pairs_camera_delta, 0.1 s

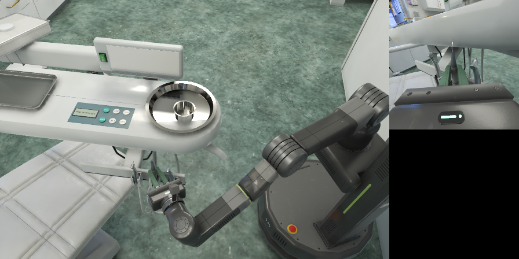R -132 143 996, -47 -62 63, 88 -33 34, 16. Camera 1663, 2 -64 -77

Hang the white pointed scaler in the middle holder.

position x=+0 y=+8 z=+5 rotation rx=+3.1 ry=-1.4 rz=-0.1 grip=-16
